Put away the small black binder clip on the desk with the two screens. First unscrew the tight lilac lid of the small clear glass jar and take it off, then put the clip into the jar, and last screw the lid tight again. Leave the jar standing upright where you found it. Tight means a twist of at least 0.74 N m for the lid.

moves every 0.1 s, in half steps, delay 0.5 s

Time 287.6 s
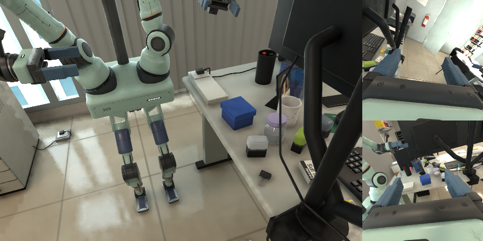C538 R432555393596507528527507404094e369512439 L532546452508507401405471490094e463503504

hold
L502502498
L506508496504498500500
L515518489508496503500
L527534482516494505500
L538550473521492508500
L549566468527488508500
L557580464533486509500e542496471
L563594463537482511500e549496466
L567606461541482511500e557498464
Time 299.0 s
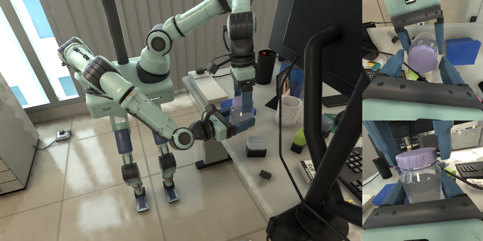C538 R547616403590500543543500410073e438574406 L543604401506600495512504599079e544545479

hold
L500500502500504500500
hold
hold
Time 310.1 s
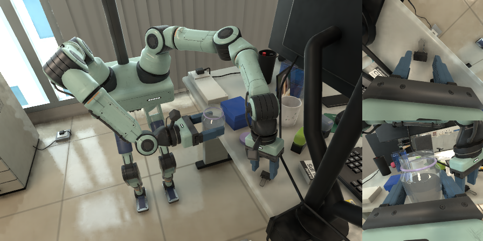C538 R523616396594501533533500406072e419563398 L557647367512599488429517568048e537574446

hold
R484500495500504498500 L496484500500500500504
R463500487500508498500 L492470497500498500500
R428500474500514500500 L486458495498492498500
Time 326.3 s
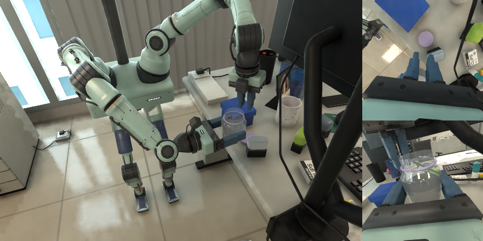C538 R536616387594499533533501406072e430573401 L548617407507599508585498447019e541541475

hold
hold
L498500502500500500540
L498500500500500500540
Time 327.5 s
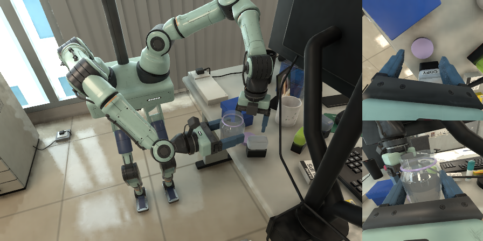C538 R536616386595500532532500405072e430573401 L553636409500600500593500463078e545548477

L500574500e517546489
L500570500e513542489
L500554500
L500530500
hold
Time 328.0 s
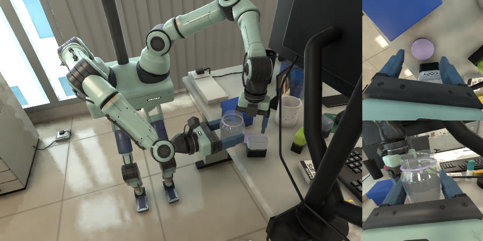C538 R536616386595500532532500405072e430573401 L553639409500600500593500463078e547551477

hold
hold
L500500500500500500472
hold
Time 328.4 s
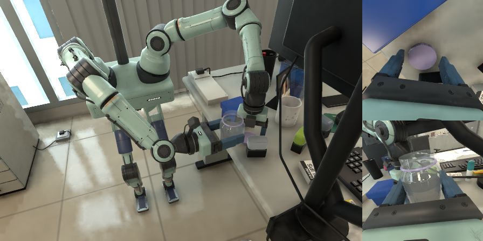C538 R536616386595500532532500405072e430573401 L553650409500600500593500463078e548558475

hold
hold
L500498500
L500484500
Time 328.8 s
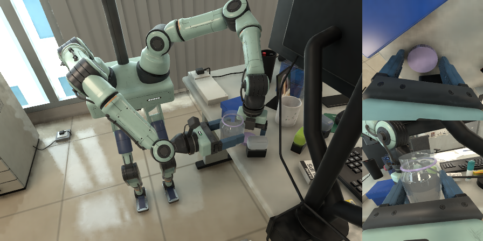C538 R536616386595500532532500405072e430573401 L553651409500600500593500463077e548558475

L500462500
L498428502
L496398504500502500500
L490374501500504500500e474430524
L484364499500506500500e470430522
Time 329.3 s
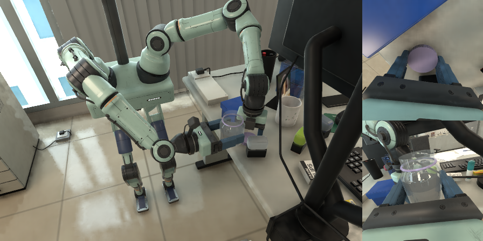C538 R536616386595500532532500405072e430573401 L554651409500600500593500463061e548557475

L475362486500506500500
L466364475500508500500
L459368465502508500500
R500500502 L457376465502508500500
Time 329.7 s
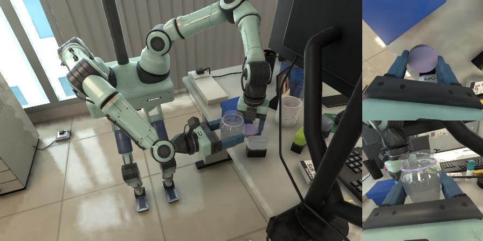C538 R536616386595500532532500405072e430573401 L553635409500600500593500463061e545548478

R509500515500498500500 L466402471500506500500
R520498534500494500500 L475432480500506502500
R539498565500488500500 L487464489e497498492
R554500586500482500500 Le500504496
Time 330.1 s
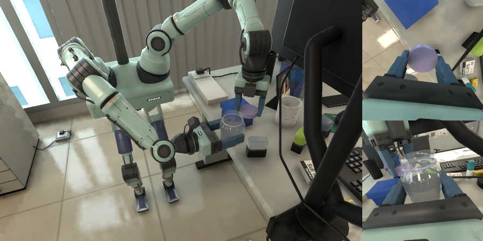C538 R536616386595500532532500405072e430573401 L548612406500600500591500459061e539537479

R552500584500484500500 L500496498500500500500
R541500565500486500500
R521496536
hold
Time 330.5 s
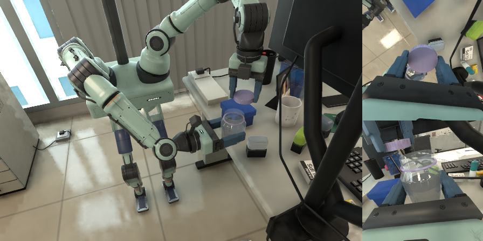C538 R539616391594500535535500406072e432573402 L543598402500600500589500455061e535533476

hold
hold
L500510500
R500500500 L498520500
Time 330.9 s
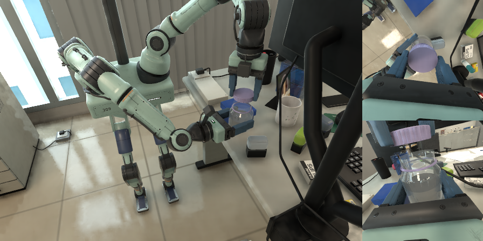C538 R546616403590501543543500410072e438574406 L543597401500600500589500455061e535533476

L498528500
L500528500
L500526500
L500522500500504500500
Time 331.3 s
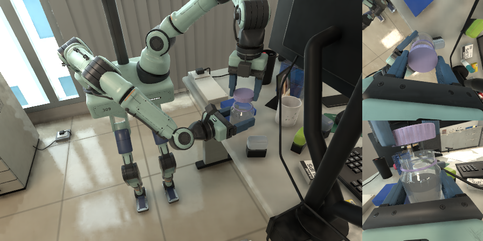C538 R547616403590501544544500410072e438574406 L543598401500600500589500455061e535534476

L500516500500526500500
L500508500500556500500
L500504500500592500500e518522503
L500502500500618500500
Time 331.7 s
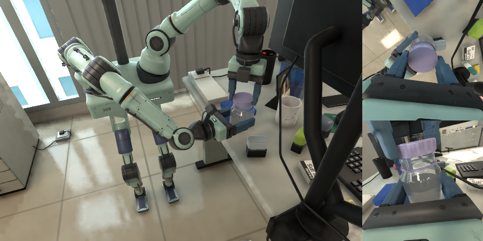C538 R547617403590501543543500410072e438574406 L543602401500600500589500455061e536535475

L500502500500632500500
L500502500500636500500e524534504
L500502500500638500500
L500502500500640500500
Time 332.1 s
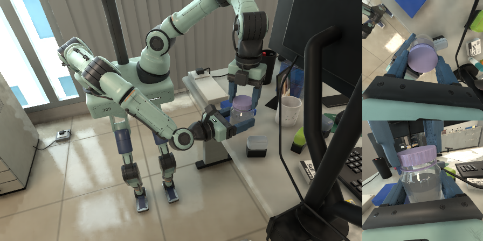C538 R546616403590500543543500410072e438574406 L543604401500600500574500433061e538537476

L500504500500640500500
L500502500500640500500e518536501
L500502500500638500500
L500502500500638500500
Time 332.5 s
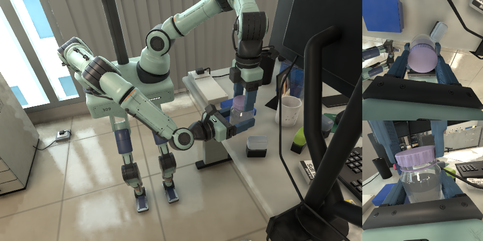C538 R546616403590500543543500410072e438574406 L543604401500600500505500400061e542542476

L500502500500638500500
L500502498500640500500e514534497
L500502498500640500500
L500502500500640500500
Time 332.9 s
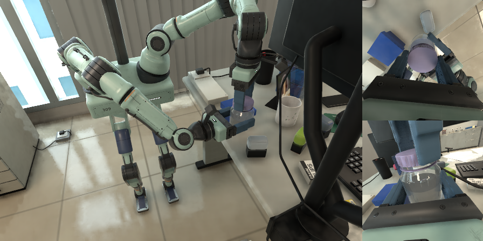C538 R546616403590500543543500410072e438574406 L543604401500600500430500429061e545548476

L500502500500638500500
L498502500500638500500e510530495
L498502500500638500500
L500502498500640500500
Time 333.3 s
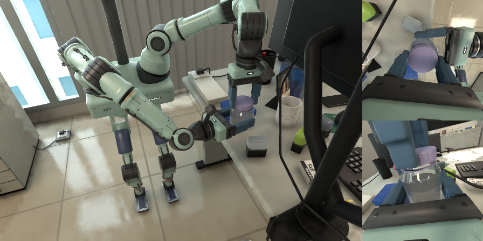C538 R546616403590500543543500410072e438574406 L543604401500600500400500503061e547553476

L500502498500640500500e502508498
L500502500500638500500
L498502500500624498500
L498502500500608498500
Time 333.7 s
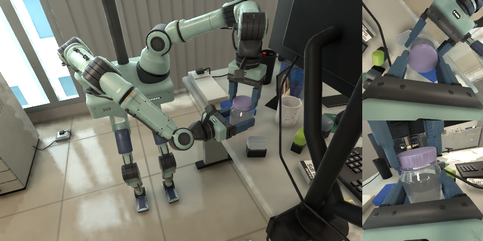C538 R546616403590500543543500410072e438574406 L543604402500600500434500575061e549557475

L498502500500588500500
L498500500500574500500e496488502
L498500500500552500500
hold
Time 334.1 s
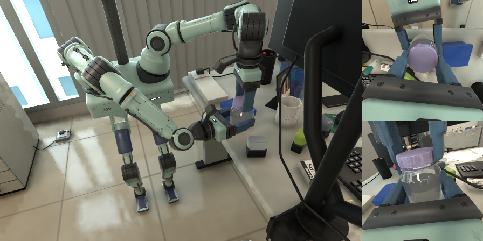C538 R546616403590500543543500410072e438574406 L543604401500600500509500600061e549559475

hold
hold
hold
L496502502502510500519
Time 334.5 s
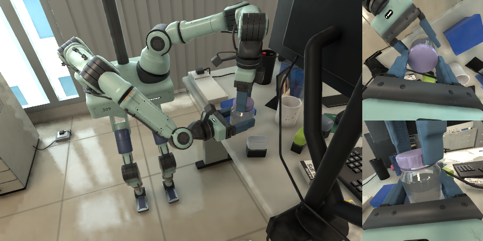C538 R547616403592500540540499408072e437573406 L543605401500600500547501588061e549558475

hold
hold
hold
L500498500498486498500
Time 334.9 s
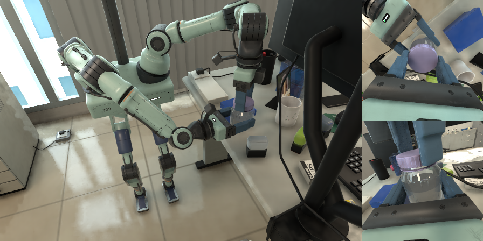C538 R547616403592500540540499408072e437573406 L543604401500600500550501587061e549558475

L500498500496460496500
L502496500492430493500
L502498500491410491500
L500498500485396491500
